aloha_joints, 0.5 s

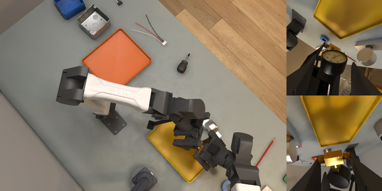R joints 40 -13 127 41 49 -51, 219 -55 902, -18 71 -68, -98 -20 6, 59. L joints 52 -16 125 27 67 3, 210 1 941, 10 -74 -66, 87 39 -31, 73. Camera 40 53 1970, 15 16 -98, 74 -68 0
[0.902, -0.280, 2.178, 0.469, 1.177, 0.051, 0.98, 0.693, -0.220, 2.211, 0.721, 0.847, -0.888, 0.79]

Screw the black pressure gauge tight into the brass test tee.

[0.754, -0.268, 2.275, 0.414, 1.064, 1.028, 0.98, 0.693, -0.220, 2.211, 0.721, 0.847, -0.889, 0.66]
